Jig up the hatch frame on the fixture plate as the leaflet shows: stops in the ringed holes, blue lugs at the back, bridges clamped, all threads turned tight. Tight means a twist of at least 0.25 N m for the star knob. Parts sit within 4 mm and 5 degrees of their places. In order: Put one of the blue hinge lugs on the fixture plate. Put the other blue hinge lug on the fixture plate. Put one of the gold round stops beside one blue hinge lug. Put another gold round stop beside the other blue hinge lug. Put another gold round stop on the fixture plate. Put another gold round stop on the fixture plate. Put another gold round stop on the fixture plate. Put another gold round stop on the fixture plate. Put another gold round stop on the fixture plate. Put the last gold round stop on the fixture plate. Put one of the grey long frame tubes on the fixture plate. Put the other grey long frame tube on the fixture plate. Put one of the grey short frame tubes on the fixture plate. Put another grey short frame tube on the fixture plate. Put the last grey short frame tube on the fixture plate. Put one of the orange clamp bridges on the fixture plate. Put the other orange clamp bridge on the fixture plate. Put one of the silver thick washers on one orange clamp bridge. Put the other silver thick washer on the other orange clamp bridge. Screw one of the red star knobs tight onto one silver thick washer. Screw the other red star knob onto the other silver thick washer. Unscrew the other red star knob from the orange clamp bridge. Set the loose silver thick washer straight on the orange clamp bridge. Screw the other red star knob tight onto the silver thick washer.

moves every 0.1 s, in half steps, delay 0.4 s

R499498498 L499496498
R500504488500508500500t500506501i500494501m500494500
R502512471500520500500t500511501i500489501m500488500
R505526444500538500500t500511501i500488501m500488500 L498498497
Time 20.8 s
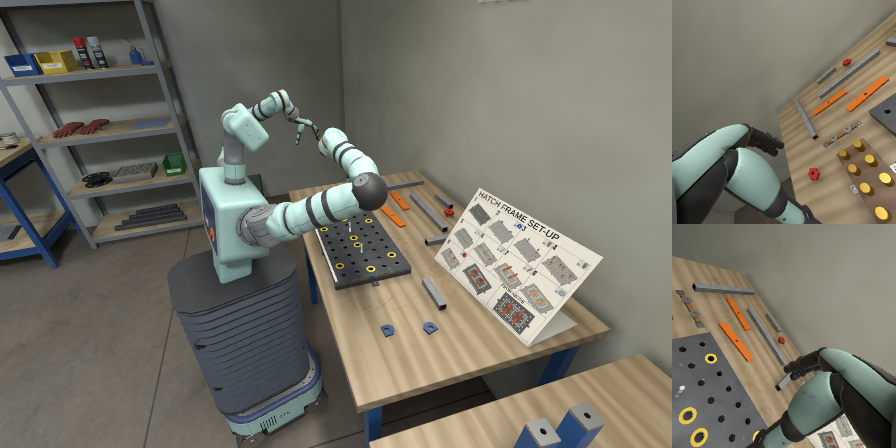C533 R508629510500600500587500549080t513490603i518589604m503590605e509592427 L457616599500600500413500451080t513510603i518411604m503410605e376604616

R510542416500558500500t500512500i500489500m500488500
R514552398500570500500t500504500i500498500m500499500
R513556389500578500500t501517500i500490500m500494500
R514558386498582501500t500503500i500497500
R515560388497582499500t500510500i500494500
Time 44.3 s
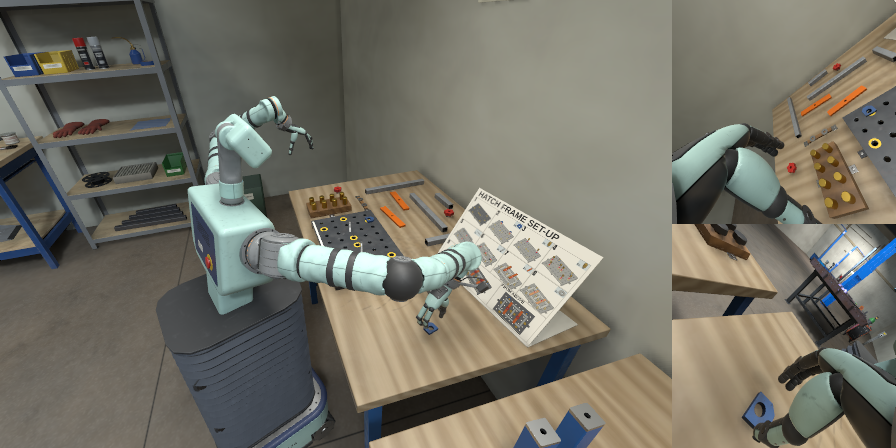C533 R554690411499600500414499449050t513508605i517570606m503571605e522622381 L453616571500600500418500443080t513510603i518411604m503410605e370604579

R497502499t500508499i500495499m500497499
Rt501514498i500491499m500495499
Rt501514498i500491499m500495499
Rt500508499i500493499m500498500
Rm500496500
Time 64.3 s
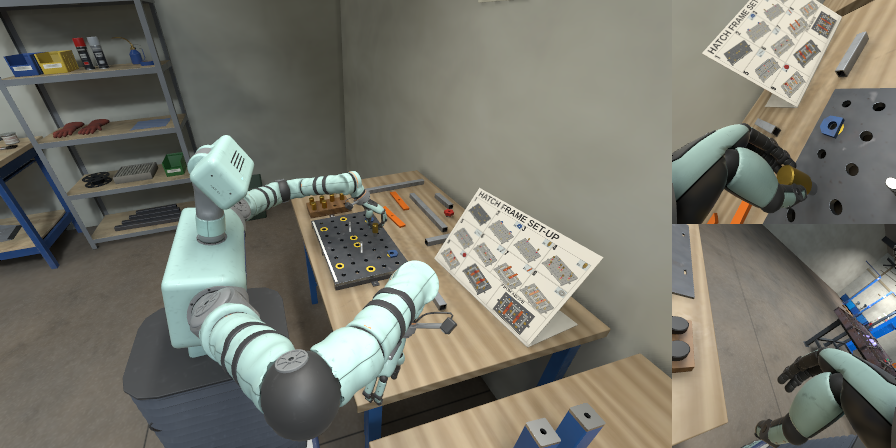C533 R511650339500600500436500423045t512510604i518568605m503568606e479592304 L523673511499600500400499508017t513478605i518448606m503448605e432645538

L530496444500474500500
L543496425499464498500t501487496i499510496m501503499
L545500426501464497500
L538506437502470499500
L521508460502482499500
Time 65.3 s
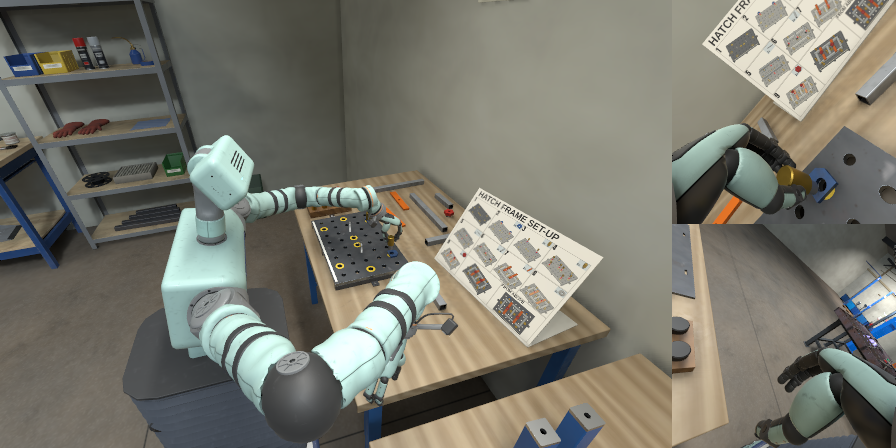C533 R511650339500600500436500423045t512510604i518568605m503568606e479592304 L536676491499600501403500475017t512478604i518449605m504448605e452647526

L500502500
L501506497503500501500
L501506497
L499506498
L497512499
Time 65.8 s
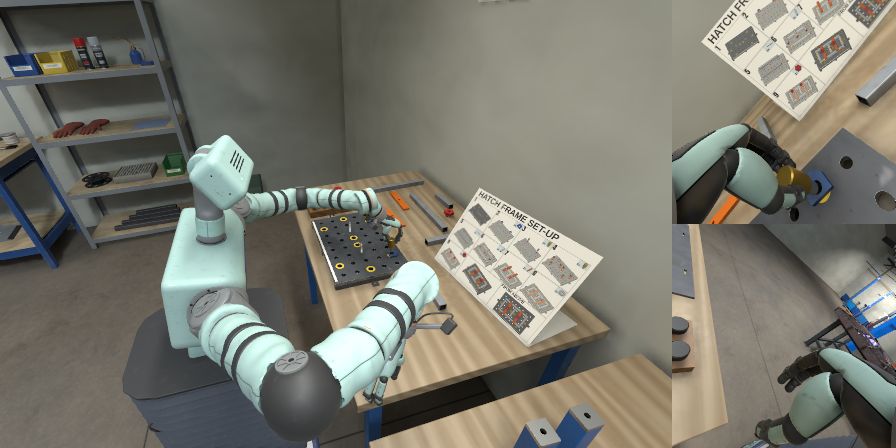C533 R511650339500600500436500423045t512510604i518568605m503568606e479592304 L536676491500600500404500474017t512478604i518449605m504448605e452647525

L496518500
L496520500
L497516499
L497508499
hold
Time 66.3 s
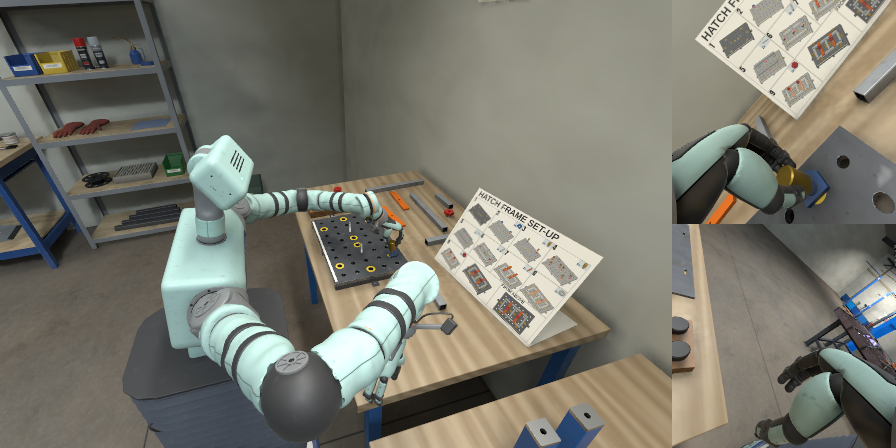C533 R511650339500600500436500423045t512510604i518568605m503568606e479592304 L537680491500600501404500474017t512478604i518449605m504448605e452649525

hold
Lt501490498i499507498m500502499
L498498501t500497500i500503500m500501500
Lt500501500i500499500m500499500
L497494499t500501500i500499500
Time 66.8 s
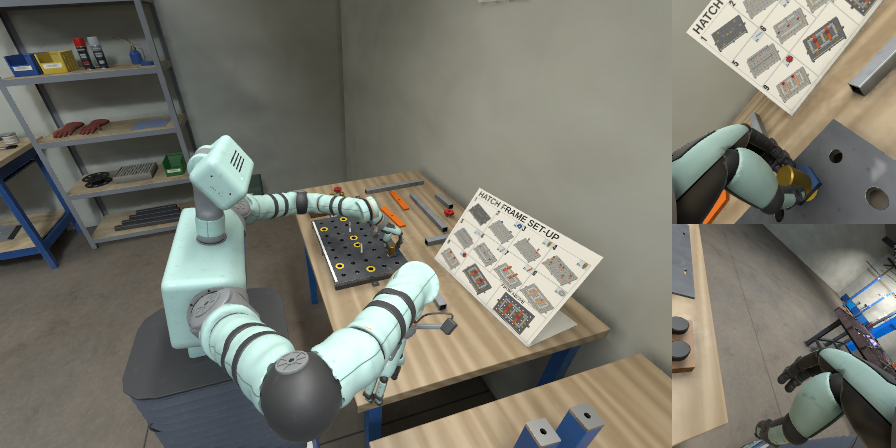C533 R511650340500600500436500423045t512510604i518568605m503568606e479592304 L537684490500600501404500474017t512478604i518448605m504448605e452651524

L497484499t500502500i500498500m500498500
L498468501t500499500i500501500m500501500
L498444501t500502500i500498500m500498500
L494428501t500507500i500491500m500491500
L476430507t501506500m500490500
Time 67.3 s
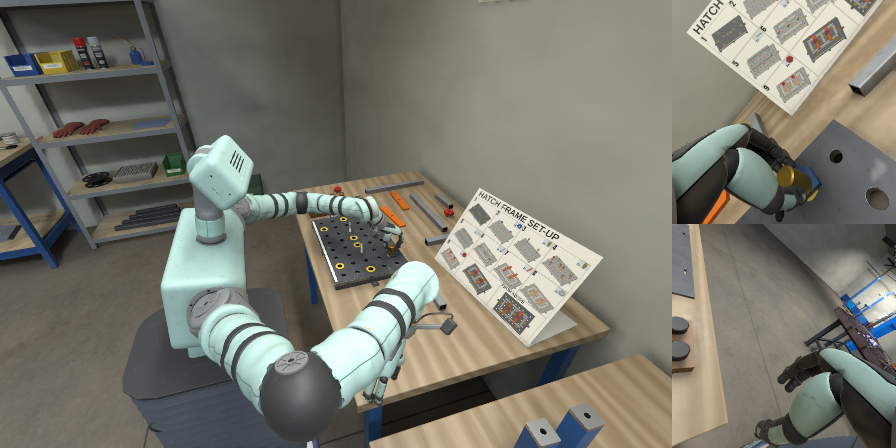C533 R511650339500600500436500423045t512510604i518568605m503568606e479592304 L537683490500600501404500474021t512480605i518446606m504446606e452650524

L454444517t501503500i500492500
L425466531
L404488545498500501500
L398498564
L405502579
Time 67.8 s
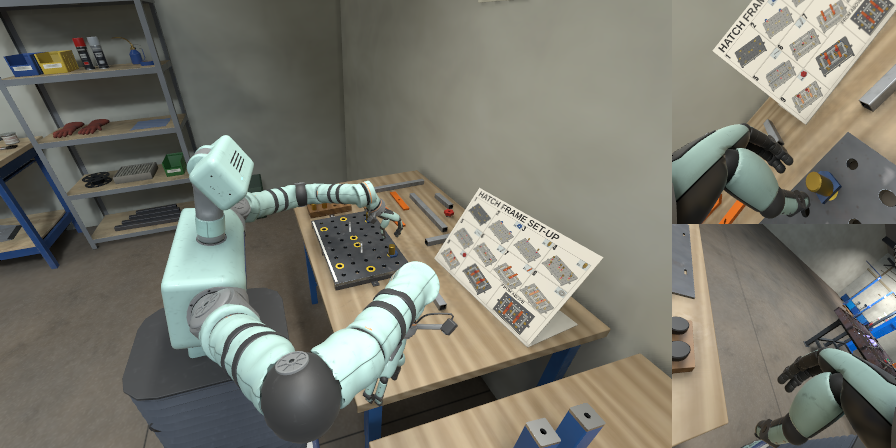C533 R511650339500600500436500423045t512510604i518568605m503568606e479592304 L532667492500600502404500474035t513486605i518438606m503437606e451642529

L410504588
L413502593e376462533
L414502597
L417502597498500501500
L425500591
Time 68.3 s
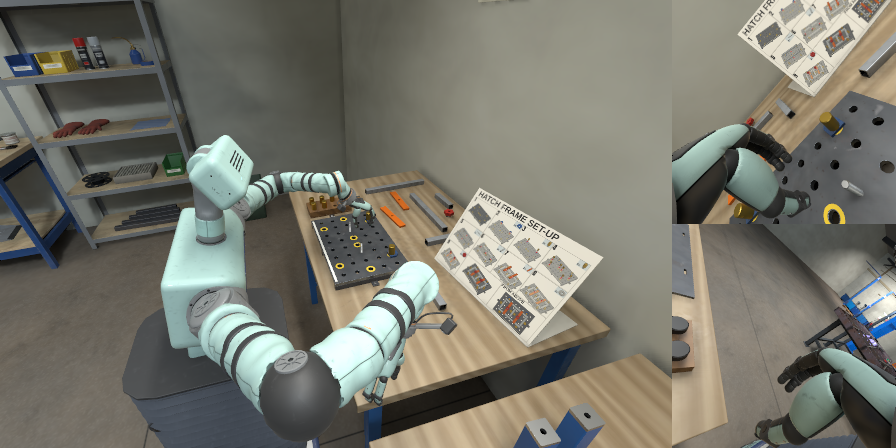C533 R511650340500600500436500423045t512510604i518568605m503568606e479592304 L507666510500600501404501474036t513485605i518436606m504436606e422635544

L435500580e442326455
L441500582501502502500e481322435
L441492598e487390445
L440492610
L438494613
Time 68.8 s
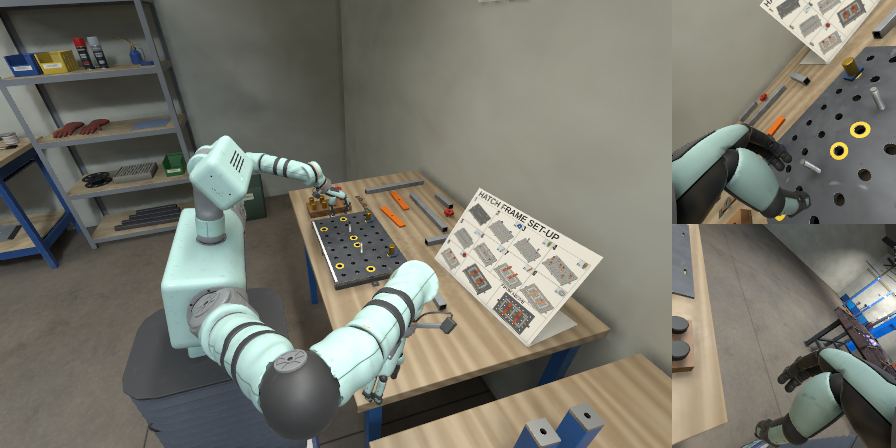C533 R510649340500600500436500423045t512510604i518568605m503568606e479592304 L486668535500600500403500474036t513485605i518436606m504436606e393604541

L444500612500500500500
L458510609
L482520598
L505530582
L514534557
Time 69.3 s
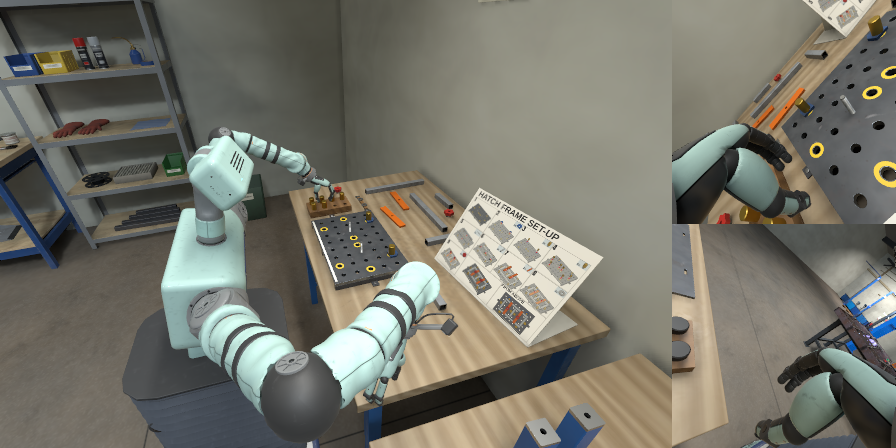C533 R511650340500600500436500423045t512510604i518568605m503568606e479592304 L470667565500600500403500474036t513485605i518436606m504436606e387591534

L510526529
L503514510
hold
hold
hold
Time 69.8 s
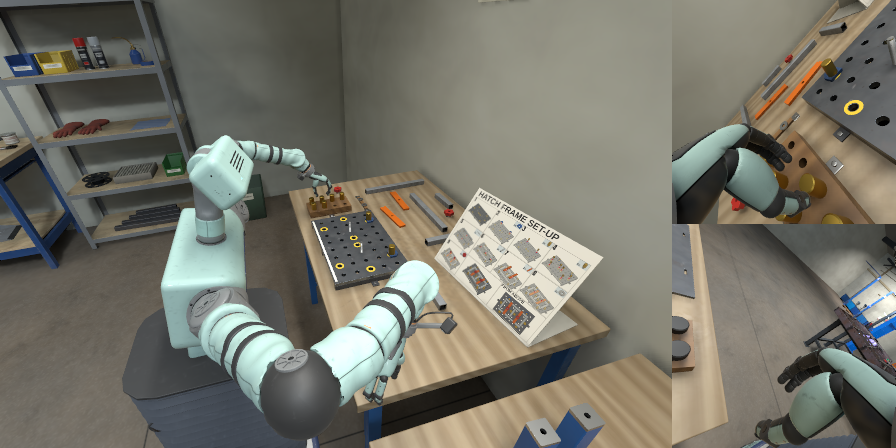C533 R511650340500600500436500423045t512510604i518568605m503568606e479592305 L470675585500600499403500474036t513485605i518436606m504436606e391604541

hold
hold
hold
L500498496
hold
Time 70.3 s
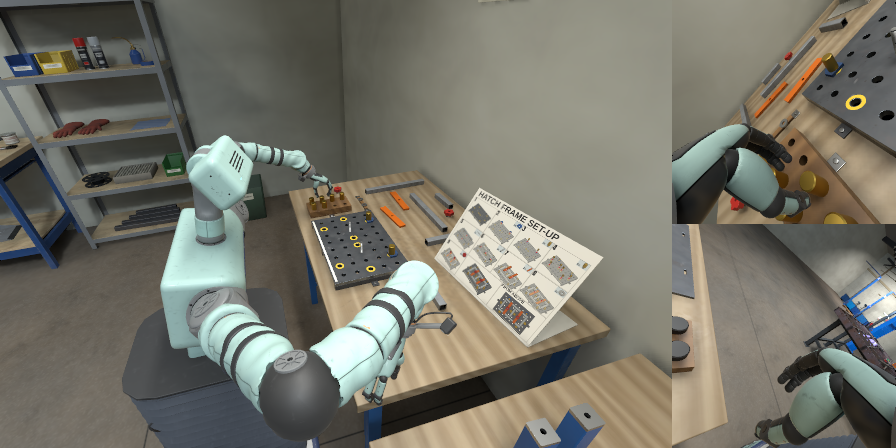C533 R511650340500600500436500423045t512510604i518568605m503568606e479592305 L470676585500600500403500474036t513485605i518436606m504436606e391605542

L499496498
hold
hold
L498506497
L498516497
L499528498
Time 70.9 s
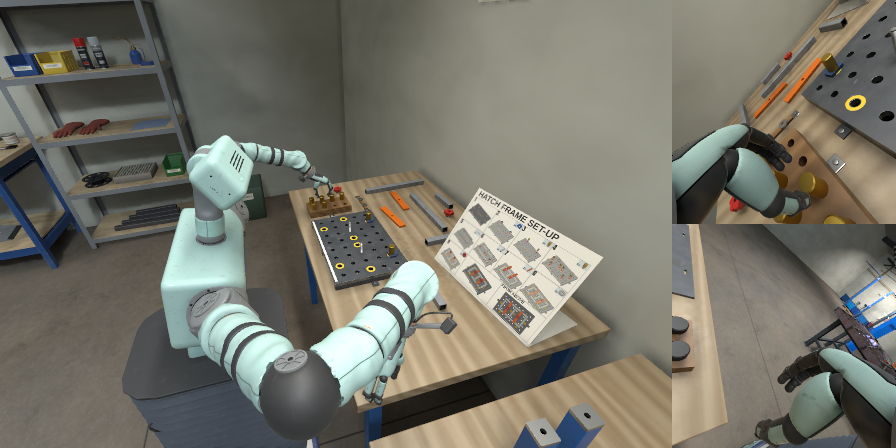C533 R511650340500600500436500423045t512510604i518568605m503568606e479592304 L470676585500600500403500474036t513485605i518436606m504436606e392605542

L499536498502498499500t500496500i500504500m500503500
L501532497t500494500i500506500m500506500
L499522498t500494500i500507500
Lt500494500i500507500m500506500
Lt500495500i500507500m500506500
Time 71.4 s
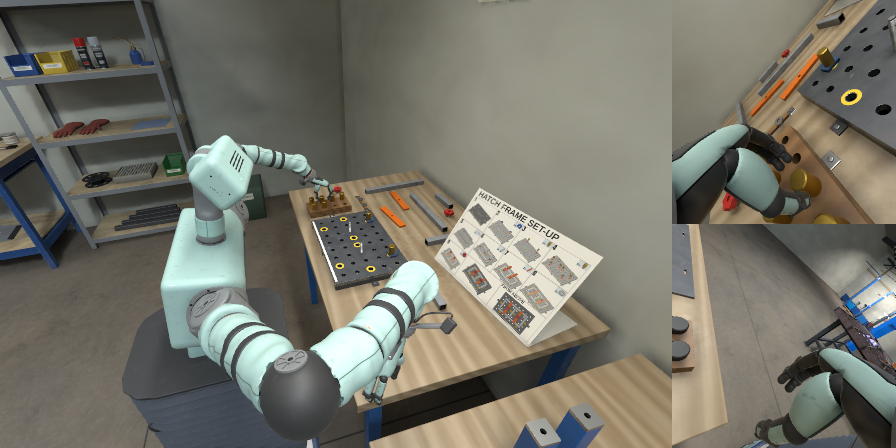C533 R511650340500600500436500423045t512510604i518568605m503568606e479592304 L471682584500600500403500474035t513484605i518437606m504437606e393608543

L498496497t500495500i500507500m500506500
Lt500500499i500502499m500506499
Lt500497499i500504499m500501499
L497498499t500492498i500506498m500501499
Lt501486497i500509498m500502499
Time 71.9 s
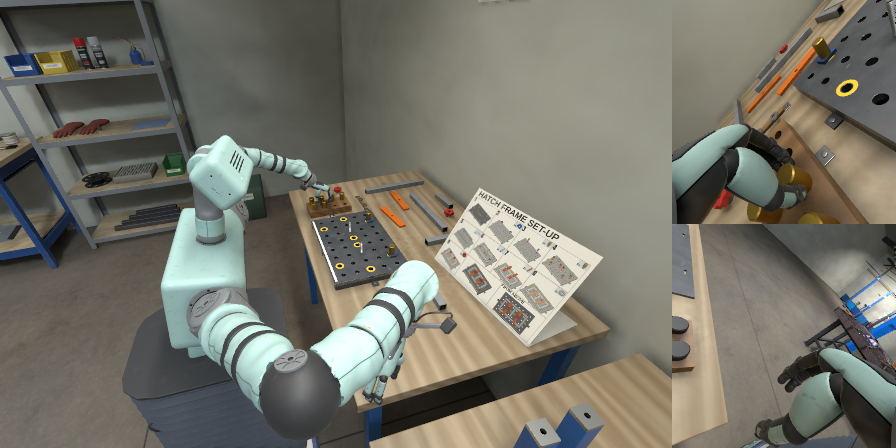C533 R511650340500600500436500423045t512510604i518568605m503568606e479592304 L471686584500600500404500474019t513478605i518445606m504446606e393610543

Lt501484496i499510497m500504499
L499494498i499510497
L499484498
L499468498t502486496
L497442499
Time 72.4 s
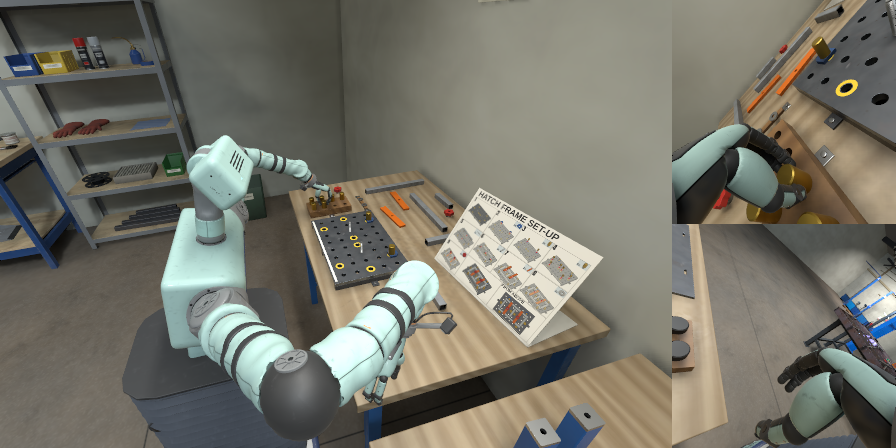C533 R511650340500600500436500423045t512510604i518568605m503568606e479592304 L471686584500600500404500474017t512477605i518447606m503447605e393610543

L498424497
L507426484
L518442471
L535472453
L549500433
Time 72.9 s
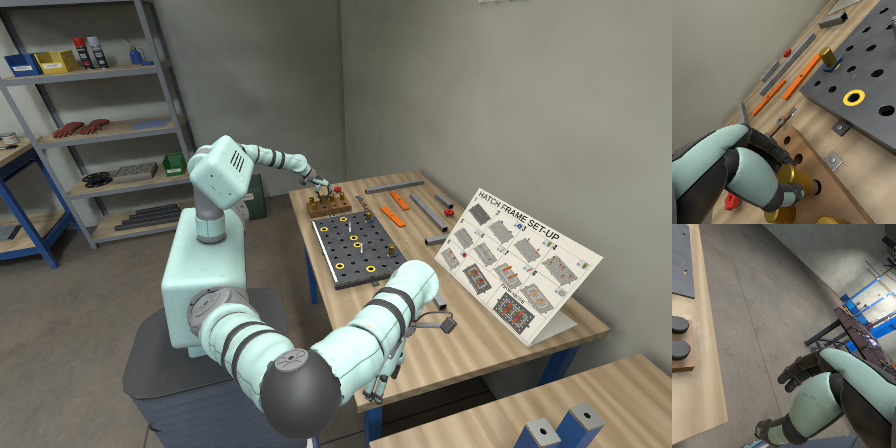C533 R511650340500600500436500423045t512510604i518568605m503568606e479592304 L471675584500600500404500474017t512477605i518447606m503447606e391605541

L559516421
L561522417
L556524425
L544524440
L527520462497502499500
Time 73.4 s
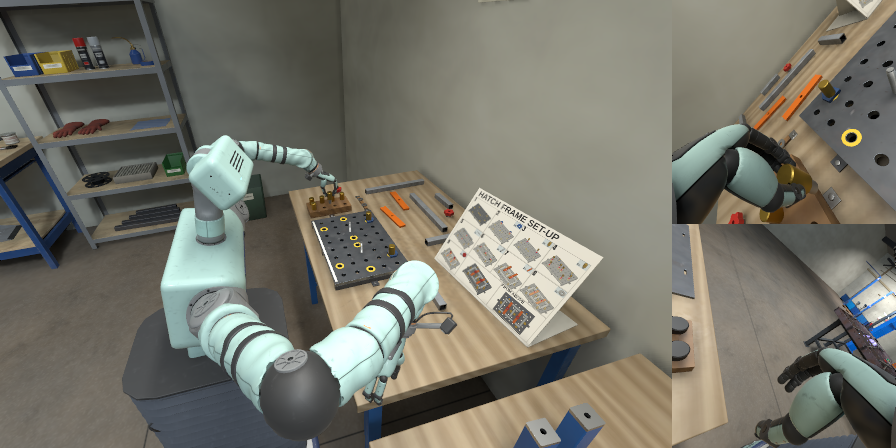C533 R511650340500600500436500423045t512510604i518568605m503568606e479592305 L482671570500600501404500474017t512477605i518447606m503447606e393605542

L510516481
L501506493
L498498497
hold
hold
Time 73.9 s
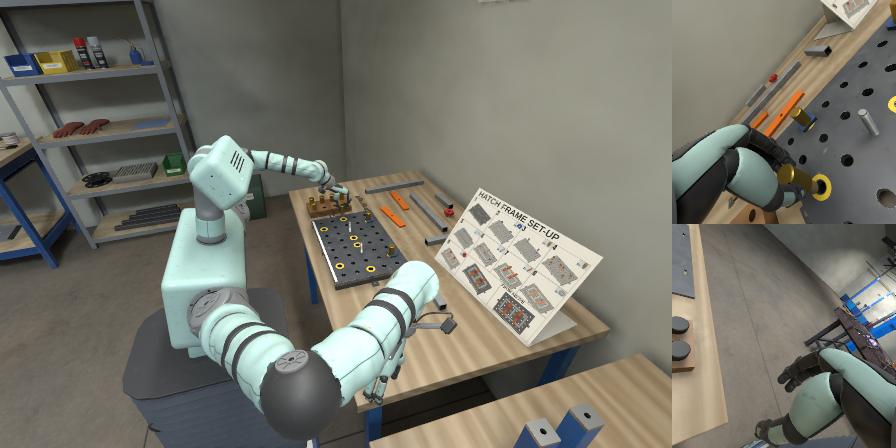C533 R511650340500600500436500423045t512510604i518568605m503568606e479592304 L492678557500600499403500474017t512477605i518447606m503447606e399614545

L497502499503500498500
L496508498505500497500
L498508497
L497506499
L497512499
L498518497
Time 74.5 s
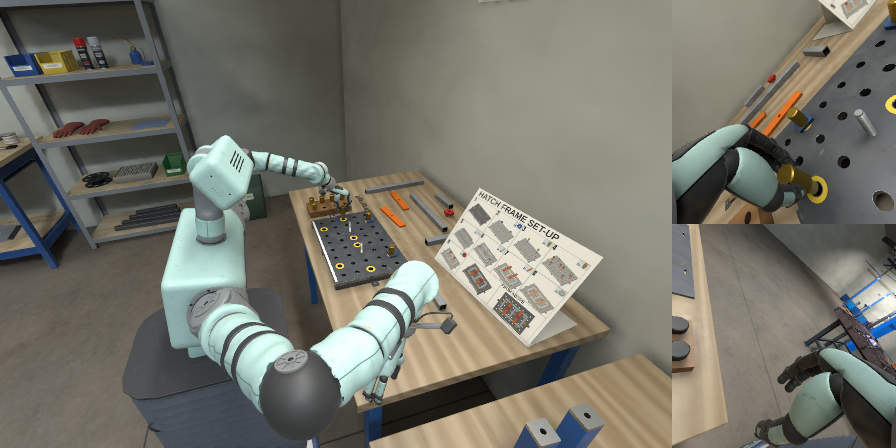C533 R511650340500600500436500423045t512510604i518568605m503568606e479592304 L493679557501600501403501475017t512477605i518447606m503447606e399614545

L499518498
L499516498
L497508499
hold
hold
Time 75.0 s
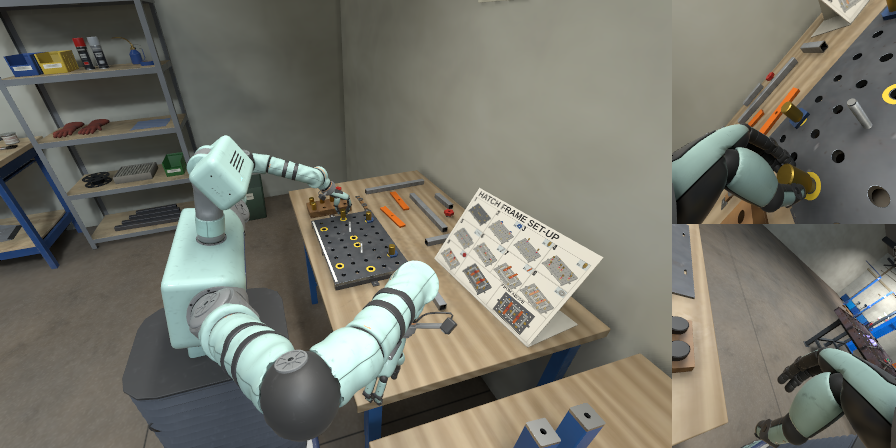C533 R511650340500600500436500423045t512510604i518568605m503568606e479592304 L492684556501600501403502475017t512477605i518447606m503447606e399617545

Lt503486496i499511496m500504498
L499498498t502490498i499508498m500503499
L499498498500498500500t501497499i500503499m500501499
Lt500501500i500499500m500499500
Lt500501500i500499500m500498500
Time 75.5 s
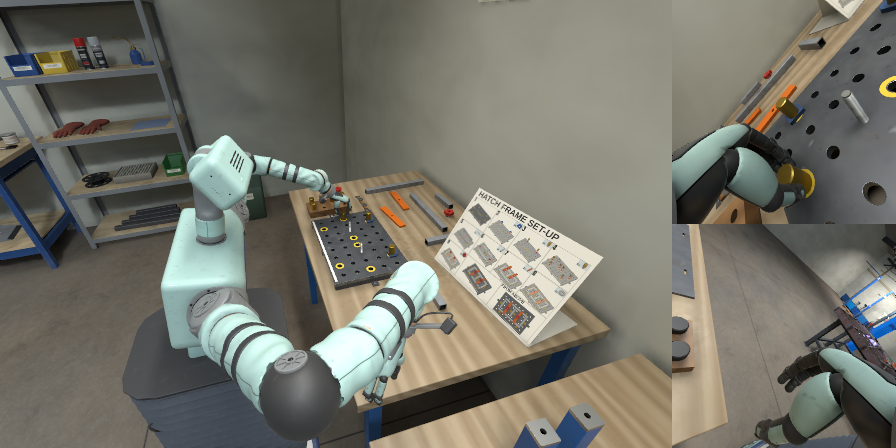C533 R511650340500600500436500423045t512510604i518568605m503568606e479592304 L492686557501600502403502475017t512477605i518447606m503447605e400618545

L497496499t500501500i500498500m500498500
L496486498t500502500i500497500m500497500
L497470499
L496452500t500507500i500492500m500492500
L489440504t500506500m500492500
L471446518i500494499
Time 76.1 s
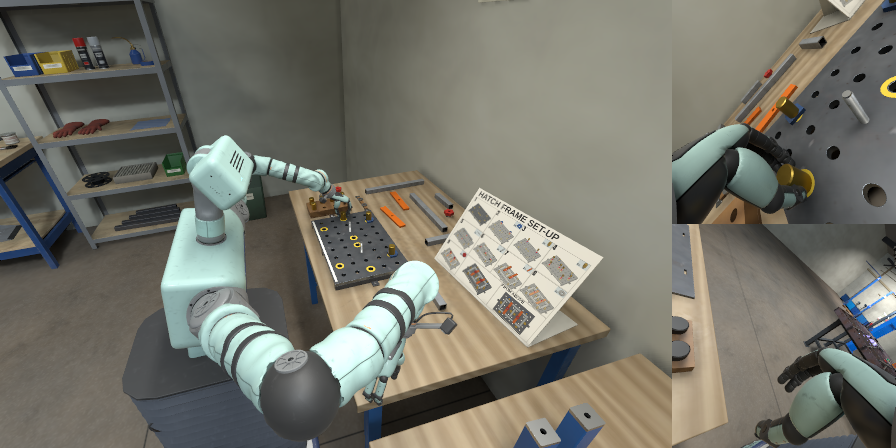C533 R511650340500600500436500423045t512510604i518568605m503568606e479592304 L492685557501600501404501474021t512479605i518444606m503445605e399617545

L450462533t500502500i500498499
L429480549499500503500
L414494560
L410498565
L410498565
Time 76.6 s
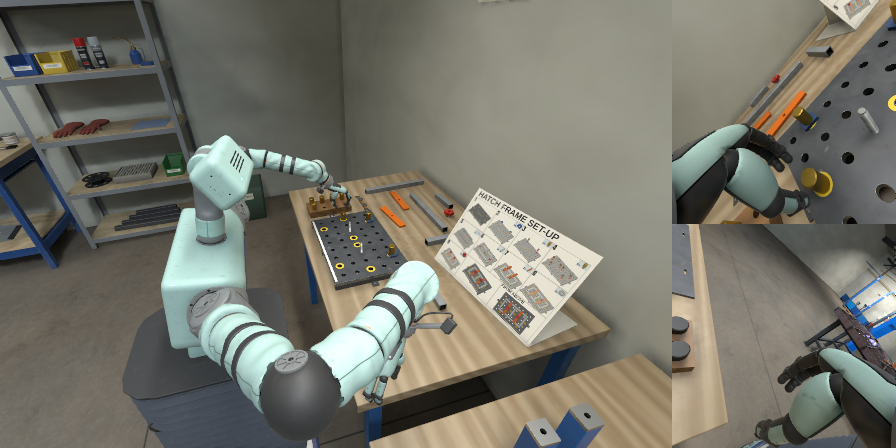C533 R511650340500600500436500423045t512510604i518568605m503568606e479592304 L488673560501600502404502474036t512485605i518436606m503436605e394607543

L420504554498500501500
L437510543
L462512526
L483510510
hold
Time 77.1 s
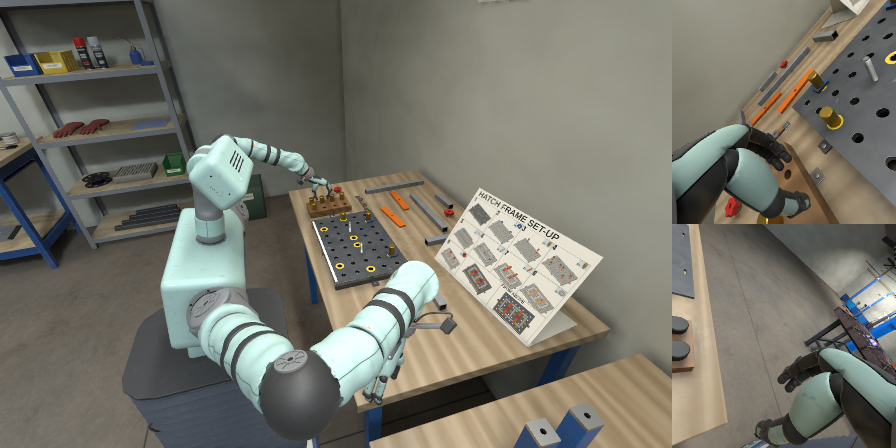C533 R511650340500600500436500423045t512510604i518568605m503568606e479592304 L465673576500600501404501473037t512486605i518436605m503436605e386596537

L496498498
hold
hold
L499506498
L502518499
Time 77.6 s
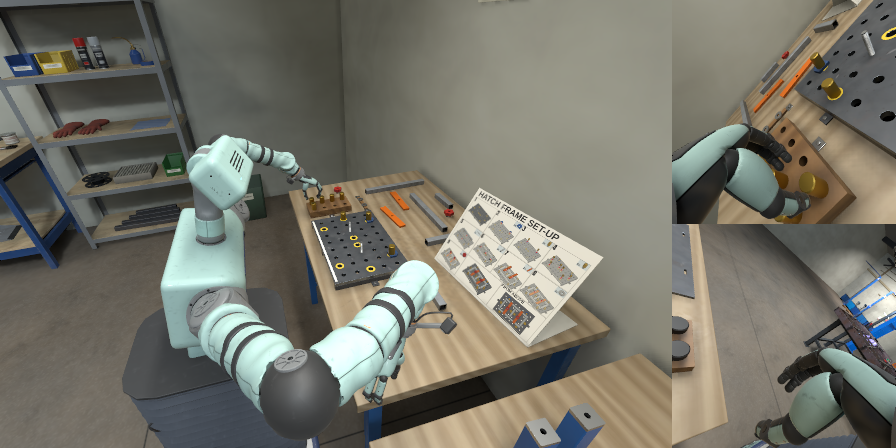C533 R511650340500600500436500423045t512510604i518568605m503568606e480592305 L458676581500600500404500474037t512486605i518436605m503436605e385597537

L502530499
L501538497t501496500i500502500m500503500
L501532497t501493500i500505500m500505500
L497520499m500505500
L496508498t500494500i500504500m500505500
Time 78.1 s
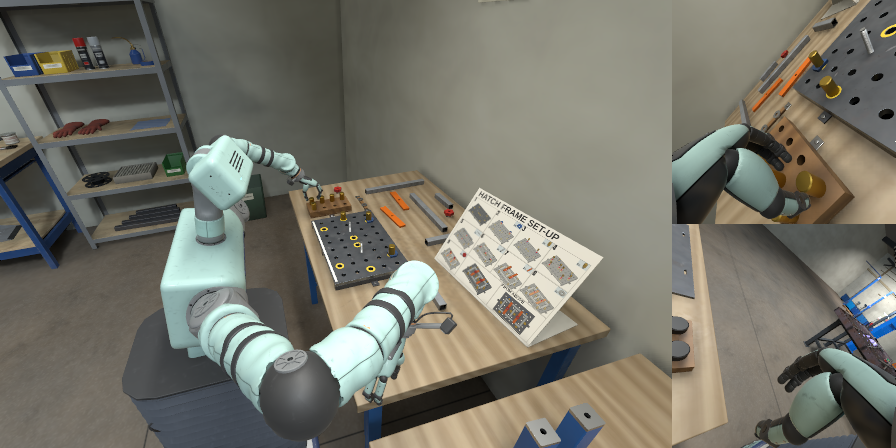C533 R511650340500600500436500423045t512510604i518568605m503568606e479592305 L458680581500600500404500474037t512486605i518436605m503436605e386599538

Lt500495500i500504500m500505500
Lt500495500i500504500m500505500
Lt500500499i500504500m500505500
Lt500501500i500504500m500506500
Lt500496499i500501500m501501499
